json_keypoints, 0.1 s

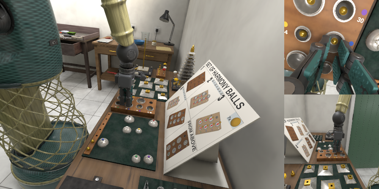R 605 -146 50, 0 0 -100, -5 -100 0, 17. Camera 705 -696 429, -4 86 -52, 99 10 8
{"arm": {"points": [604.5, -145.5, 170.1, 605.7, -127.6, 50.1, 603.8, -164.1, 50.2]}}

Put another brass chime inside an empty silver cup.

{"arm": {"points": [608.2, -145.0, 175.9, 610.0, -116.0, 55.8, 606.9, -174.5, 55.9]}}
